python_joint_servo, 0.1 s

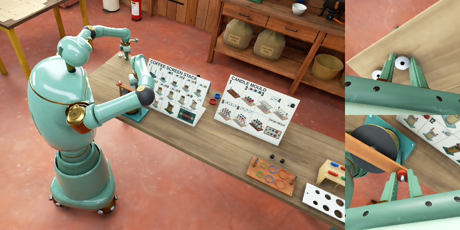R joints 123 14 -100 101 -100 98 -30, 436 -5 207, 0 0 -100, 100 -9 0, 21. L joints 100 63 -117 53 130 -80 4, 510 603 13, 0 1 -100, -9 -100 -1, 29. Torso joints 257. Base. Camera 119 -1131 1290, 29 61 -74, 93 -37 7
right.servo_j([2.150, 0.236, -1.747, 1.763, -1.742, 1.712, -0.532])
right.gripper.move(0.021)
left.servo_j([1.751, 1.104, -2.038, 0.918, 2.263, -1.402, 0.072])
left.gripper.move(0.029)
torso.move(0.257)
base.move(0.000, 0.000, 0.000)

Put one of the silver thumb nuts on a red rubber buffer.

right.servo_j([2.152, 0.230, -1.751, 1.763, -1.745, 1.715, -0.529])
right.gripper.move(0.040)
left.servo_j([1.751, 1.103, -2.038, 0.916, 2.264, -1.402, 0.071])
left.gripper.move(0.019)
